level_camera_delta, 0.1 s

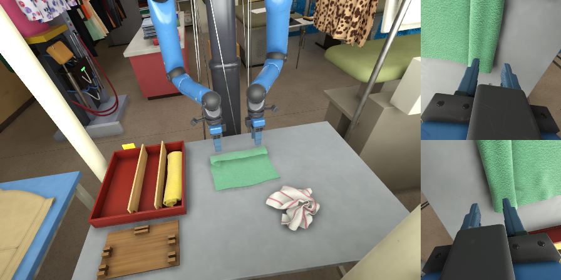R -43 640 681, 1 99 -11, 12 -12 -99, 41. L 136 640 702, 2 99 -12, -12 12 99, 41. Base. Camera 708, -8 66 75, 99 12 0

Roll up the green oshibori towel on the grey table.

R500529488494495499500 L499530495495496500500
